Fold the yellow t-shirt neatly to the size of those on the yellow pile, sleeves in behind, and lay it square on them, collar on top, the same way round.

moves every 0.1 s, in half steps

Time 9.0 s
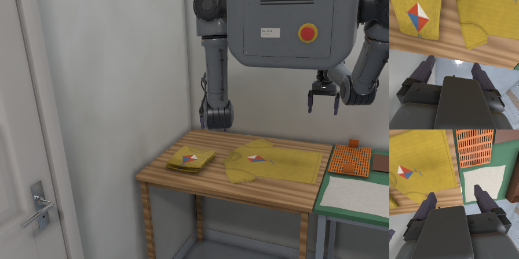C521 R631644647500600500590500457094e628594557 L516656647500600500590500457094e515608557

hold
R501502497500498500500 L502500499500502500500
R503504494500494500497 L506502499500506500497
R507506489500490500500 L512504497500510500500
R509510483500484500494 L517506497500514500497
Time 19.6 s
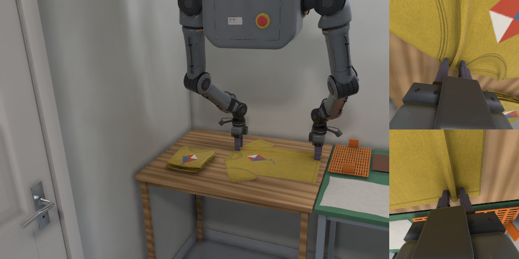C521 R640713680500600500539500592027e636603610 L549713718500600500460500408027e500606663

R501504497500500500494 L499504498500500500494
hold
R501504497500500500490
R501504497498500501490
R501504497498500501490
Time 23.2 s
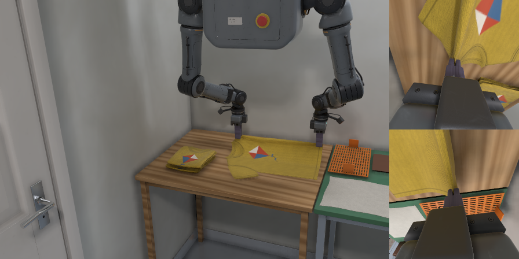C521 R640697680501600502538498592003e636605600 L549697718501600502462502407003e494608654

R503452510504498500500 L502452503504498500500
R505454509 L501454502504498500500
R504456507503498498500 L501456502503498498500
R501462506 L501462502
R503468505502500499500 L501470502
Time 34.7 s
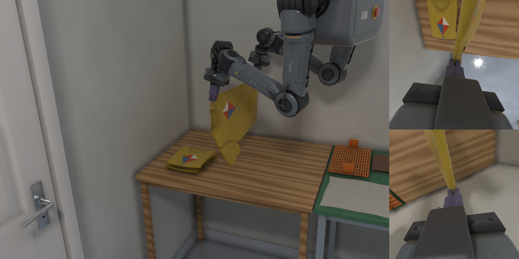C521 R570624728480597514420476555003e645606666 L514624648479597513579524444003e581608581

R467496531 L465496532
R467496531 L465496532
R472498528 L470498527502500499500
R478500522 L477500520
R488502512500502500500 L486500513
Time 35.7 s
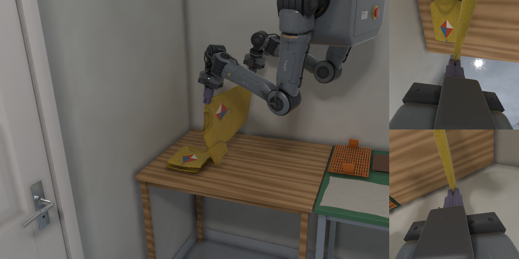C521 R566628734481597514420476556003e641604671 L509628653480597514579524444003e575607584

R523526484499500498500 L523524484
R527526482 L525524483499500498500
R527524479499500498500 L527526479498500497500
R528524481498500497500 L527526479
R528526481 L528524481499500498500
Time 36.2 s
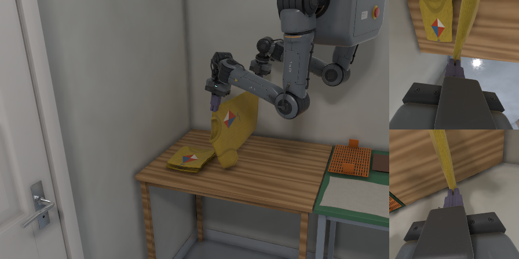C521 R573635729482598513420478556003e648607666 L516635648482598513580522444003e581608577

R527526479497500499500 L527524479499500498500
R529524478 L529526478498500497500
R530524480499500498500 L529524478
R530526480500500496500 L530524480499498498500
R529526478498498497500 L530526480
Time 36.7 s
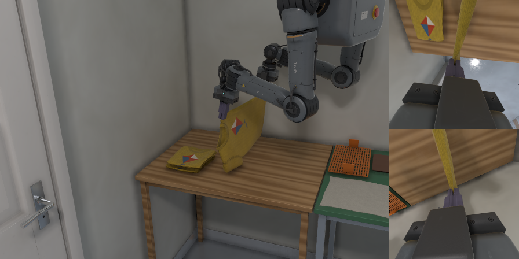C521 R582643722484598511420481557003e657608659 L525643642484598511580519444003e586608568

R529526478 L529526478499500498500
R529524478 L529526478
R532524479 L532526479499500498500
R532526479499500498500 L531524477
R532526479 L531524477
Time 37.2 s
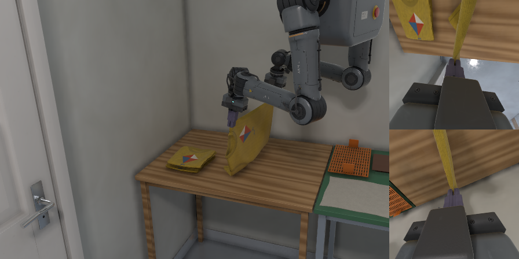C521 R591650716485598510420482557003e665608653 L534650636485598511580518443003e588607556

R531526477 L531526477
R531526477 L531528477499500498500
R530526480499500498500 L530526480
R528526481 L528526481
R527528479 L527526479
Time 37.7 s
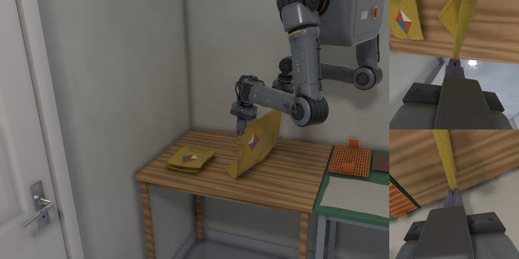C521 R599658710486598510420483557003e674607647 L542658630486598510580518443003e586604544

R527528479 L527528479
R529526483501500502500 L527528482501500502500
R527526482502500503500 L527528482
R526528480 L526528480
R525528483 L526528485503498501500
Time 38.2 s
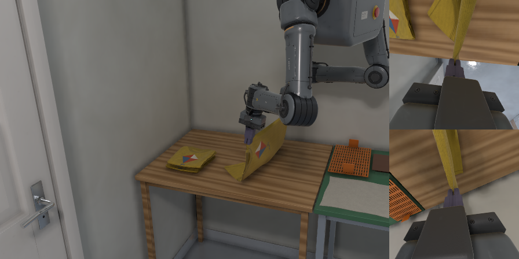C521 R607665705484598511420481557003e685604644 L550666625485598511580519443003e574600532

R521526485501500502500 L522526487
R515522486 L515520486501500502500
R516518491 L516516491
R510512494501498502500 L509512492
R507508496 L508510493
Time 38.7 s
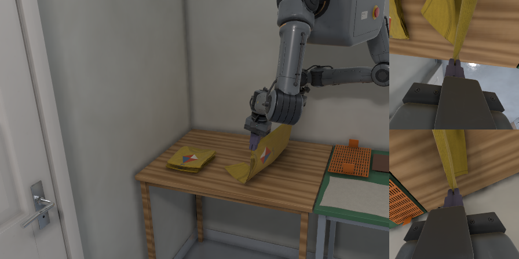C521 R610670702483598512420479556003e691602643 L554670622483598512580520444003e563595528

R505504497
R502502499
hold
hold
hold
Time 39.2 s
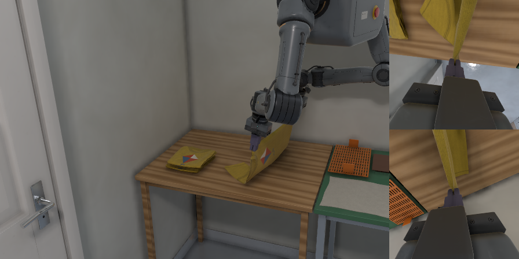C521 R611671702483598512420479556003e692602643 L554671621483598512580520444003e562595528

hold
hold
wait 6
R503502498 L503504498501500502500
R505506497501500502500e510496497 L505506497
R508510493e516494495 L509508495501500502500
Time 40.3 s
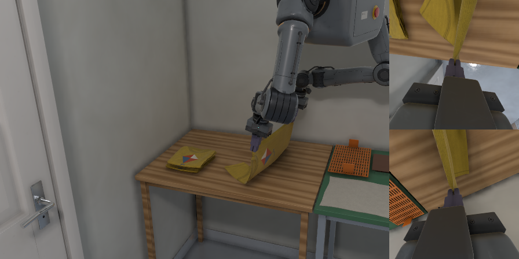C521 R611672701482598512420478556003e693602643 L555672621482598512580521444003e559594527

R512512493504500502500e520492498 L514512492504500502500
R516514491504500502500e527488498 L515514489505500504500
R518518487503500505500e530486499 L515518486503500505500
R520520486504500507500e531486498 L521522488503500505500
R521522485503500505500 L522522487505500504500
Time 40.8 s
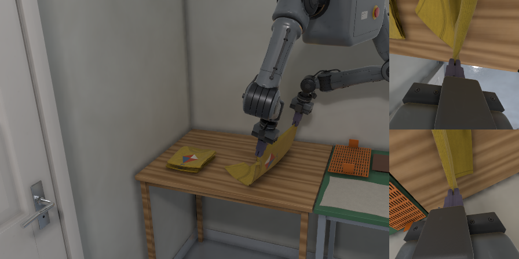C521 R616676699478596515421474556003e700598642 L559676618479597515579526444003e546590529

R520522486505500504500 L520522483503498505500
R520524486506498506500 L519524484503498505500
R521524488504498507500 L520524486506500506500
R520524486505500509500 L520524486505500509500
R518524487507500508500 L518524487505500509500
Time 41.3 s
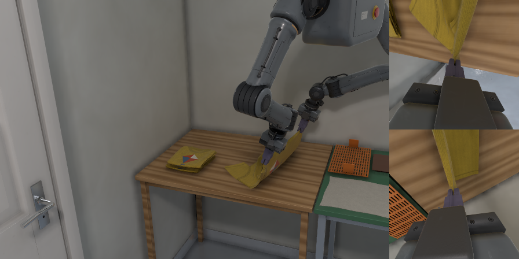C521 R622683694472594520423466554003e707594641 L565683614472594520577534446003e540591535

R519522489507500508500 L519524489505500509500
R518524487505500509500 L516524488505500509500
R516524488505500509500 L516522488507500508500
R518524487507500508500 L516522488507500508500
R516522488507500508500e505490485 L516524488505500509500
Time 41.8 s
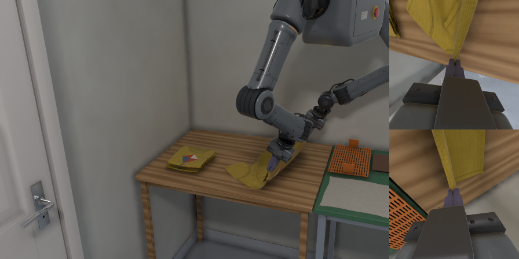C521 R627690691465590525426457552003e711591639 L570690610465590525574543448003e543595540

R516524488505500509500 L516524488505500509500
R517524490505500509500 L516524488505500509500
R517524490508500509500 L516524488505498509500
R516522491508500509500 L517524490508498509500
R515524489505500509500 L515524489508500509500
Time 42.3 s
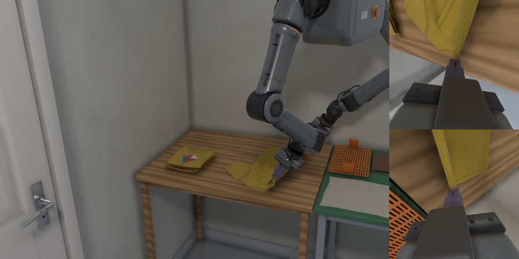C521 R631697688457585530430448549003e712589637 L574697607458585530570552451003e552599544

R515524489505500509500 L516524488505500509500
R515524489508500509500 L515522489505500509500e530516515
R515522489508500509500 L515522489506500510500
R515522489505500509500 L513524490506500510500
R515522489505500509500 L516524491507500508500
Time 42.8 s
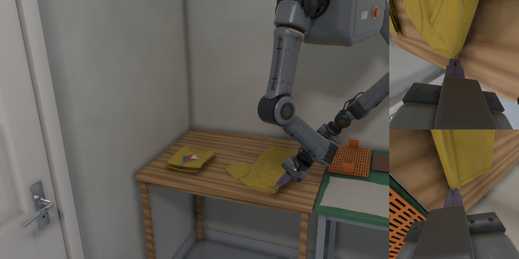C521 R635703685450580535435440546003e712590636 L578704604450580535565561454003e561603547

R513522490507500508500 L514522492507500508500
R513522490507500508500 L515522489504500507500
R514520492504500507500 L513520490504500507500
R512518493503500505500 L511518491
R509514492 L509514492502500503500
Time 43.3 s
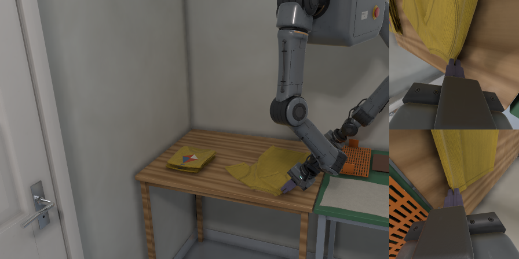C521 R639709682446575538439434543003e710591636 L582709602446575538561566457003e571606549

R508512493501500502500 L508510493
R509510495 L509508495
R505506497 L505506497
R502502499
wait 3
L500502500501500502500
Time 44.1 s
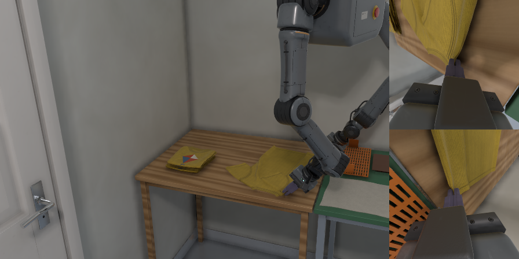C521 R640711681445575538439433543003e709592636 L583711601446575538561566457003e575606550

hold
L502500499
R500502500501500502512 L499498498500500500512
R497498502 L498496501
R493494504500500500525 L493494504500500500525
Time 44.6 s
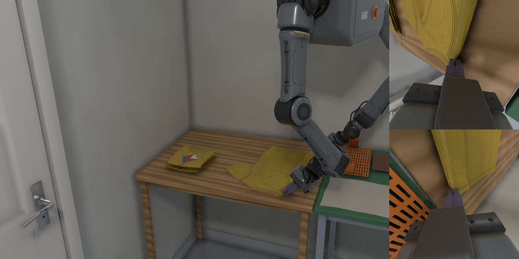C521 R640711682445574538439433543003e709592636 L583711601445574539561567457003e575606550

R492492507 L491492505
R491490505 L490490506
R495492503 L494494506
hold
R503500498 L503500498
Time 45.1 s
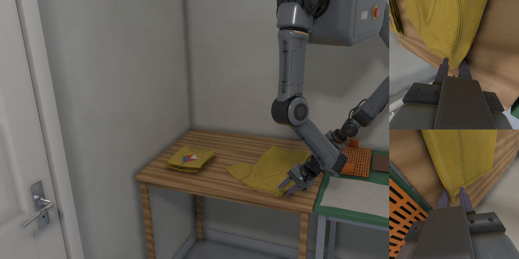C521 R638709683445574538439433543028e710591636 L581709602445574538561567457028e573606550

R510500494 L510498494
R516500488 L516498488
R520498486 L521498485
R520498486 L521498485
R518496487 L518498487
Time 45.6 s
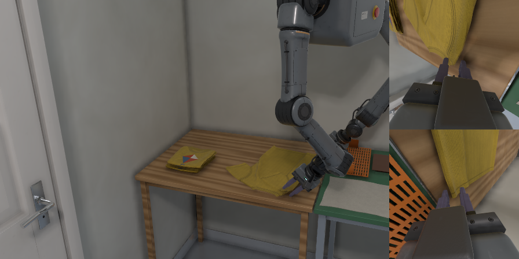C521 R642708680445574538439433543028e712589635 L586708599445574539561567457028e576606549

R513494490499500498500 L511496491499500498500
R507494496498500497500 L508492493498500497500
R505488497497500495500 L504486495497500495500e482498497
R505478497496500493500 L505478497496500493500
R505470497496500493500e519478484 L504470500496500493500
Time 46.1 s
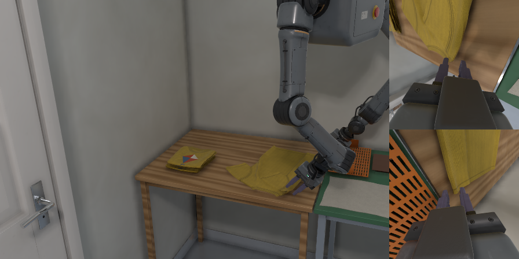C521 R645705678448577537437436544028e715586633 L588705597448577537563563455028e573605547

R503464498494500494500 L502464496494500494500
R502466496494500494500 L502466496494500494500e481490476
R502472499497500495500 L502474499497500495500e490490476
R500484500 L500484500e496496486
R498494501
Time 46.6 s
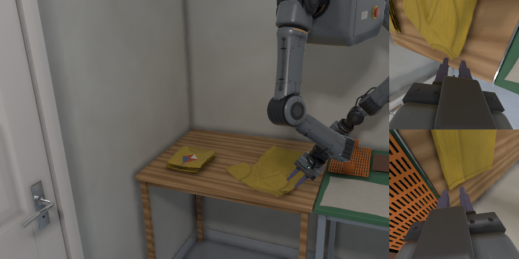C521 R646697677452581534434441546028e720581631 L589697597452581534566558453028e568603542

hold
hold
R497496502499500498500 L498496504499500498500
R491490505498500497500 L493490511498500497500e494494490
R487484510497500495500 L485484518498500497500e492492482
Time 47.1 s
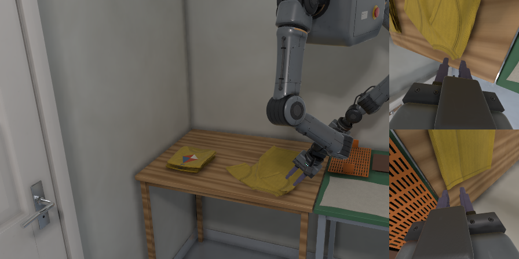C521 R644696678453582533433443547028e720581631 L587696599453582533567557453028e567602540

R484480512496500493503 L484480521496500493503e487490482
R479474515494500494500 L477474528493500492500e475490489
R472470519493500492504 L472470535493500492504
R469470523493500488500 L468470540494500490500
R466470525493500488505 L465470544493500488500
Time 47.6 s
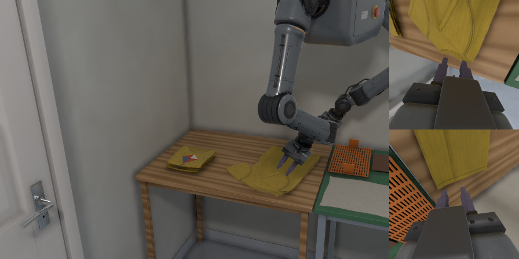C521 R637688683461588528428452550033e720582633 L580688607461588528572548450032e560600538

R461476525491500489500 L463474547491500489500
R464482526491500489500 L464482549491500489503
R462488527491500489500 L465490551493500488500
R462492527491500489503 L465494551493500488500
R461494528493500488500e459536517 L461494553493500488500
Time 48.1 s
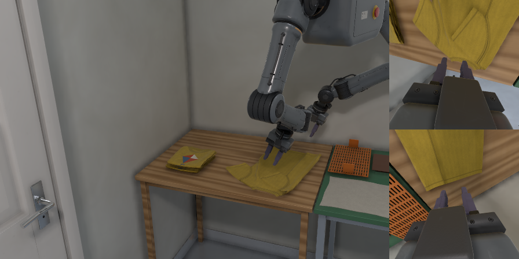C521 R627684691471593520424464554036e713589639 L570684622471593521576536446035e552598540

R461494528493500488500 L462494554492500486500
R460496526491500489500 L462494554490500487500
R460496530491500489500 L464496558493502488503
R460498530491500489500 L464496561493502488500
R457498530491500489503 L462498557491500489504
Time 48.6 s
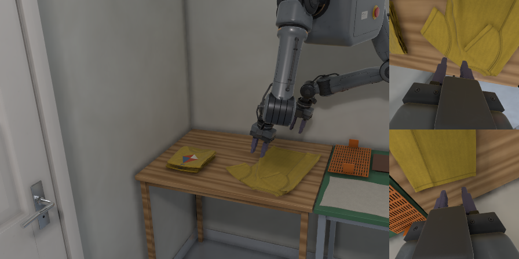C521 R616683699481597513420477556036e699599645 L559683638482598513580522444039e562602543

R457496530492500486500 L459498561491500489500
R455496531493500488504 L458496564493500488500
R455498531491500489500 L458496564493500488500
R455498531491500489500 L460498563491500489500
R457498530494500490500 L460498563492500491500
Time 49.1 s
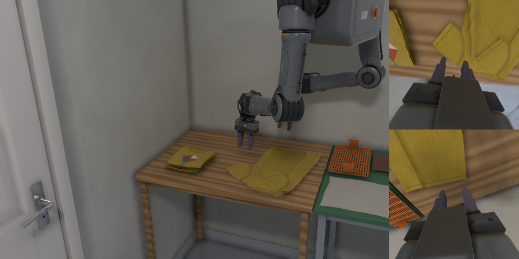C521 R603682707493600505419491557040e680606653 L548682655493600505581508443039e573608564

R461498528494500490500 L463498559495500491503
R467500524492500491500 L471498549495500491500
R472500519494500494500 L477498539494500494500
R480500514497500495500 L481500532497500495500
R489500509 L486500520
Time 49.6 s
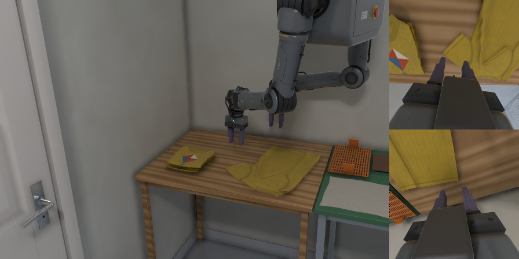C521 R595682713500600500418499557040e667608661 L541682667500600500582500442042e571607583

R493500504499500498500 L494500510
hold
hold
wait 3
R500504500 L500504500
R500514500e500516496 L500514500e501516502
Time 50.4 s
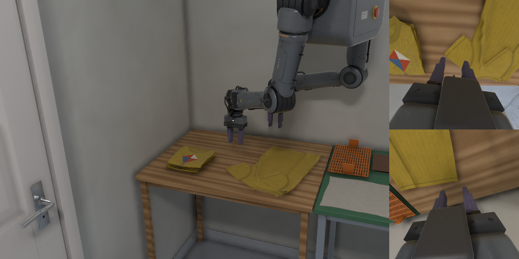C521 R595682713500600500418500557040e666608662 L541683667500600500582500442042e571606585

R500530500e500534496 L500528500e503534501
R501544497e502542499 L502542499e501542502
R502552499e499540503 L500552500e498540504
R501546502e499540503 L498546501e498538504
R500540500e501540502 L500540500e499538503
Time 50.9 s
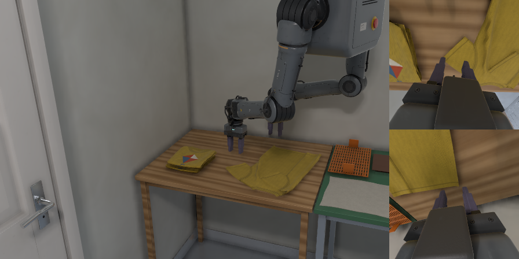C521 R595694713500600500418500557040e666619661 L540694667500600500582500442042e571617585

R500536500e500540500 L502538499e501540502
R500538500e499540498 L502538499e501540502
R500538500e499540498 L500538500e501540502
R500538500e500540500 L500538500e499540503
R500530500e501540497 L500530500e500540500
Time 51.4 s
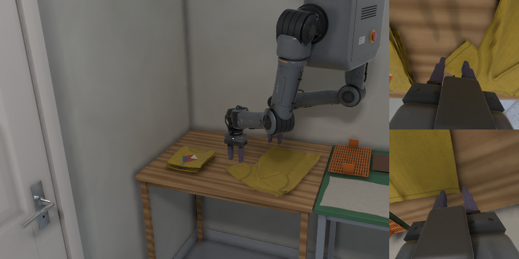C521 R595705713500600500418500557040e666630661 L541705667500600500582500442042e571628585

R500516500e501530497 L500516500e502530499
hold
hold
hold
R500502500
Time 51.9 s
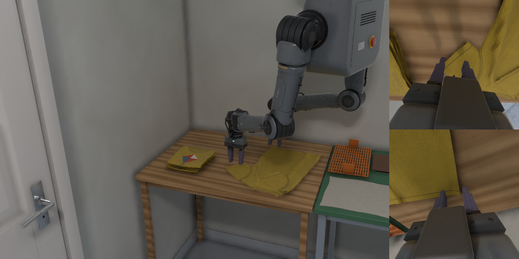C521 R595707713500600500418500557040e666633661 L541707667500600500582500442042e571632585

hold
R500504500 L499504498
R498510501 L497510499
R497516502 L498516501497500499500
R498520504 L498518501
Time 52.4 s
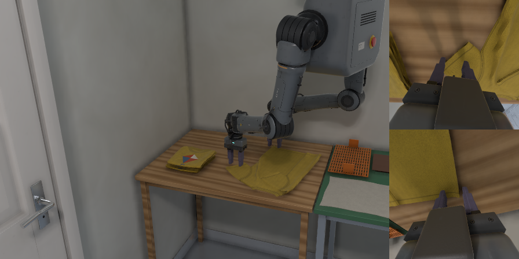C521 R594710713500600500418500557040e666633662 L540710667500600499582499442042e570631586

R498518504 L498518501
R498516501 L499516498
R498510501 L500510500
hold
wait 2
R502502499
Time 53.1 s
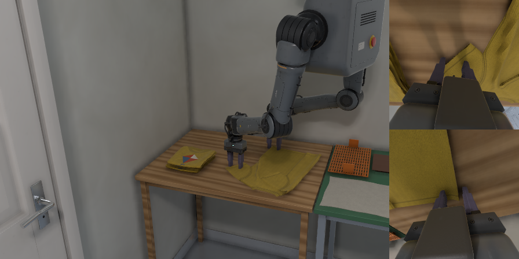C521 R594712714500600500418500557040e665633664 L540712667500600499582499442042e570631587

R500504500 L500504500
R500504500 L500506500
L500504500
R502504499 L502506499
R500504500
hold
L500504500
R502504499500500500496 L502504499500500500490
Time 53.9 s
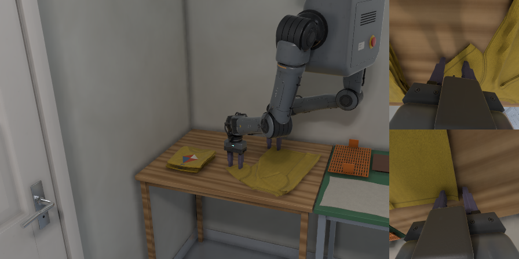C521 R594713714500600500418500557040e665633664 L540713668500600499582499442042e569631587

R503504498 L503504498500500500490
R505504497501500502491 L504504495
R507504496 L506504494
R508504493500500500492 L508504493
R506504494 L508504493500500500490
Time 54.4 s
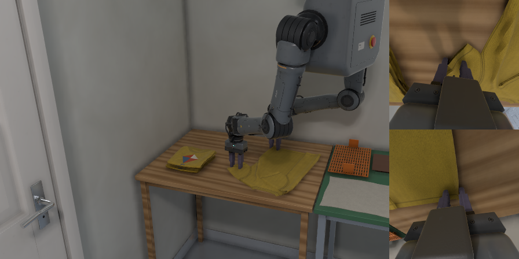C521 R595713713500600500418500557025e666633663 L541713667500600499582500442032e570631586

R506506494500500500492 L508506493500500500490
R508506493 L508506493500500500490
R508506493500500500496 L507506491499498498490
R508506493 L507506491499498498490
R509506492500500500493 L508508490500500500492
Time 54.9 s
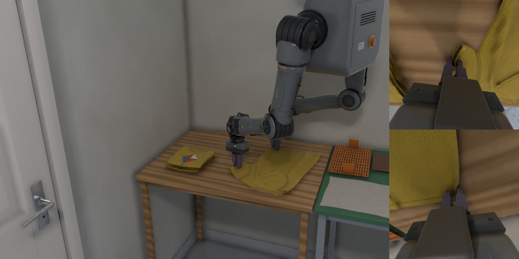C521 R596713712500600500418500557007e667633662 L542713666500600500582500442008e571632585

R513506490500500500493 L510508489500500500494
R513506490498500501495 L512508488
R511506491 L508506490499500498495
L507508491
hold
R504508495
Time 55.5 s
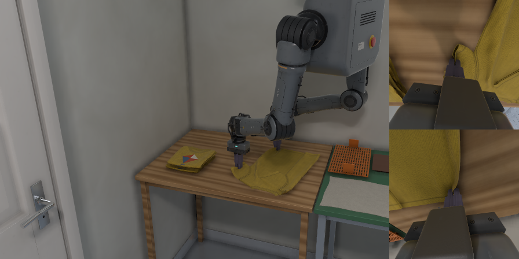C521 R597713712499600500418500557003e669633661 L544713665500600500582500442003e571632583

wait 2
R504504495 L504502495
R503500498 L502494496
R503498498 L502488496
R499494498 L501484497
R499492498 L501478497
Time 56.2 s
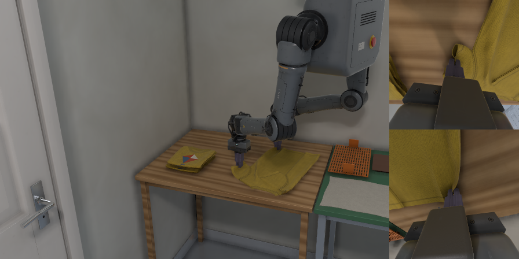C521 R598712711500600500418500557002e668633660 L544710665501600500582499442003e572632582

R502490499 L502474496
R503490498503500501500 L507470496501500502500
R503488498504500502500 L510468494502500503500
R505488497504500507500 L512470493504500507500
R505488497505502509500 L513470490506500510500
